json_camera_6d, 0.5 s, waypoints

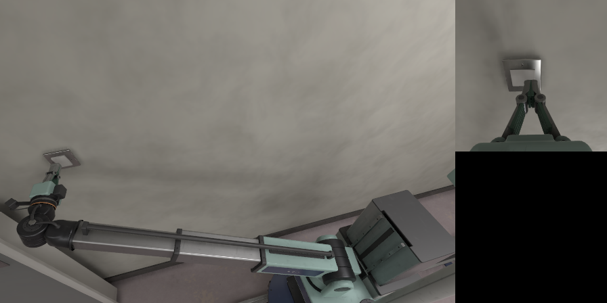R -583 56 789, -25 -71 66, -3 -68 -73, 0. Base. Camera 1910, -3 -68 -73
{"arm": {"position": [-0.583, 0.056, 0.789], "rotation": [-0.968, 0.204, -0.149, -0.030, -0.678, -0.734], "gripper": 0.000}, "base": [0.000, 0.000, 0.000]}

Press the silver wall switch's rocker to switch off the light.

{"arm": {"position": [-0.591, 0.032, 0.812], "rotation": [-0.967, 0.204, -0.149, -0.030, -0.678, -0.734], "gripper": 0.000}, "base": [0.000, 0.000, 0.000]}
